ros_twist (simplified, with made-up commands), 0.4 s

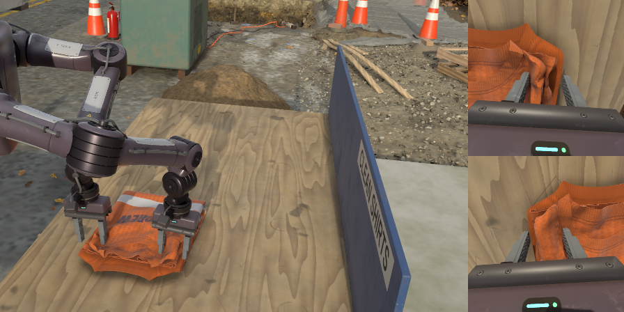R 502 -188 64, -7 2 -100, -91 41 7, 54. L 298 -94 63, 6 -3 -100, -91 42 -7, 54. Base. Camera 358 -1286 867, 23 87 -43, 97 -23 5

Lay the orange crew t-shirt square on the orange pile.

right_twist: {linear: {x: -0.002, y: 0.002, z: -0.002}, angular: {x: 0.00, y: 0.00, z: 0.00}}
right_gripper: {position: 0.054}
left_twist: {linear: {x: 0.000, y: 0.000, z: 0.000}, angular: {x: 0.00, y: 0.00, z: 0.00}}
left_gripper: {position: 0.054}
cmd_vel: {linear: {x: 0.000, y: 0.000}, angular: {z: 0.000}}
